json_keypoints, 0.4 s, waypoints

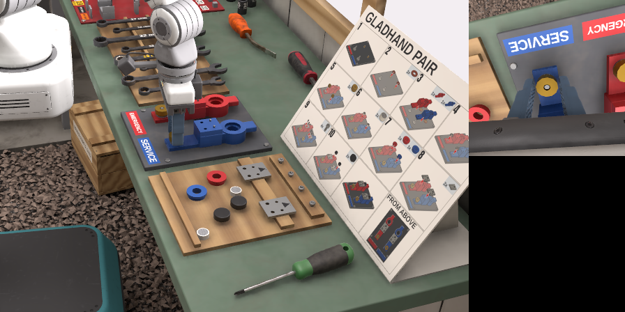R 354 -332 41, 0 0 -100, -3 100 0, 32. Base. Camera 193 -1447 775, 20 80 -57, 98 -20 5
{"arm": {"points": [354.0, -332.1, 161.0, 355.1, -357.3, 40.8, 353.7, -305.8, 41.1]}, "base": [0.0, 0.0, 0.000]}

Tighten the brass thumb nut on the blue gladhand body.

{"arm": {"points": [354.4, -331.4, 160.7, 376.0, -345.6, 40.7, 332.8, -317.4, 40.6]}, "base": [0.2, 0.0, 0.000]}
